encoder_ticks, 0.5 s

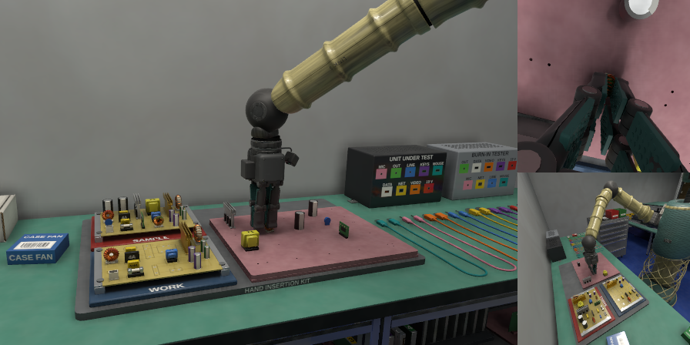R joints 128 25 27 89 135 55 133, 834 -248 55, 0 0 -100, -97 24 0, 7. Torso joints 570. Camera 144 251 359, 80 -56 -23, -57 -82 3
3510,2330,2352,3060,3581,2676,3563,7,570

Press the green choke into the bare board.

3563,2308,2367,3073,3615,2716,3579,0,570
